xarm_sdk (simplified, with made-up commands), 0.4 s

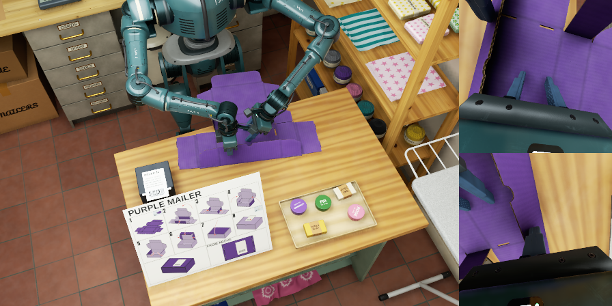R 519 -30 934, 8 -1 -100, 98 -17 8, 0. L 440 64 898, -7 -50 -86, -99 14 0, 40. Base. Camera 1464 -265 2442, -52 13 -84, 29 96 -3
right.set_servo_cartesian([518.8, -30.3, 933.7, 175.3, 0.0, 80.5])
right.set_gripper_position(0)
left.set_servo_cartesian([440.1, 63.8, 898.0, -179.9, -30.3, -98.3])
left.set_gripper_position(310)
base.move(0.0, 0.0, 0.0)

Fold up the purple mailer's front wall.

right.set_servo_cartesian([505.3, -29.7, 930.7, 177.3, -0.1, 80.9])
right.set_gripper_position(286)
left.set_servo_cartesian([441.3, 63.4, 885.2, -179.8, -29.9, -98.3])
left.set_gripper_position(309)
base.move(0.0, -0.1, 0.0)
